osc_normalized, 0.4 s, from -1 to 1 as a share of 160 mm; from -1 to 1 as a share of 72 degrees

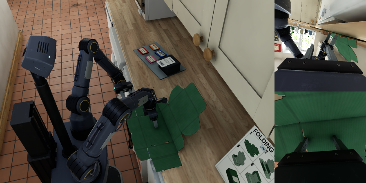R 480 53 16, 18 0 -98, 1 -100 0, 84. L 365 223 59, 18 -98 -10, 97 20 -14, 42. Base. Camera 233 -860 1164, 12 71 -69, 98 -21 -5

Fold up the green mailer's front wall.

[0.000, 0.000, 0.000, 0.000, 0.000, 0.000, -0.52, -0.181, 0.032, -0.437, -0.074, -0.108, -0.005, 0.99, 0.000, 0.000, 0.000]
